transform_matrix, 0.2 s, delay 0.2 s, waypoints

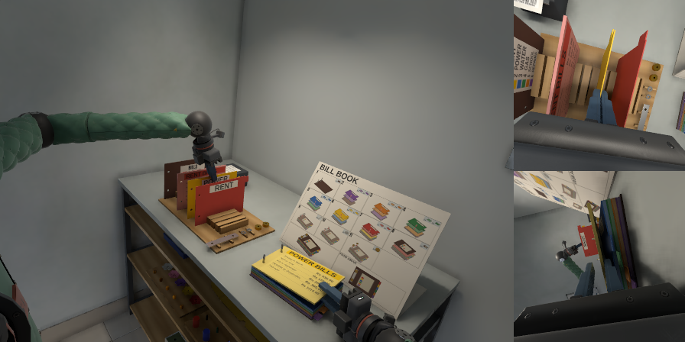R 737 -128 55, 21 98 -8, 0 -9 -100, 19. L 789 418 151, 31 -4 -95, -5 -100 3, 1. Base. Camera 139 -436 605, 67 65 -36, 72 -68 10
right matrix: 0.979 -0.001 0.205 0.737 -0.205 -0.086 0.975 -0.128 0.017 -0.996 -0.084 0.055; gripper: 0.019
left matrix: 0.948 -0.048 0.314 0.789 -0.036 -0.998 -0.043 0.418 0.315 0.030 -0.949 0.151; gripper: 0.001
base: 0.000 0.000 0.000

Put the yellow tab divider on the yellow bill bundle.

right matrix: 0.979 0.002 0.206 0.733 -0.205 -0.079 0.975 -0.172 0.018 -0.997 -0.077 0.073
left matrix: 0.950 -0.056 0.306 0.790 -0.043 -0.998 -0.050 0.418 0.308 0.035 -0.951 0.217; gripper: 0.000
base: 0.000 -0.001 0.000
